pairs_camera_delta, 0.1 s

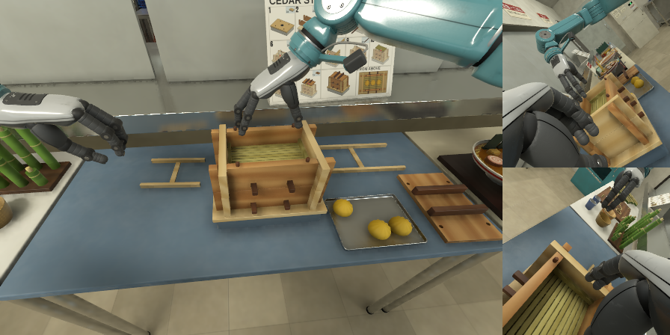R 39 -87 444, 4 69 72, -100 9 -3, 96, tips 15 -12 123, 24 106 124, 6 106 125. L -250 -27 374, 39 58 72, -88 47 10, 23, tips 15 -28 125, 24 -66 125, 6 -66 125. Base. Head -5 45. Camera 500, 0 -71 -70

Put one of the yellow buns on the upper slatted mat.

R: position x=+2 y=+1 z=-1 thumb thumb_x=+0 thumb_y=+3 thumb_z=+1 index index_x=+0 index_y=+0 index_z=+0 middle middle_x=+0 middle_y=-1 middle_z=+0 | L: grip=+1 thumb thumb_x=+0 thumb_y=+0 thumb_z=+0 index index_x=+0 index_y=+0 index_z=+0 middle middle_x=+0 middle_y=+0 middle_z=+0 | head pan=-0.1 tilt=+0.0
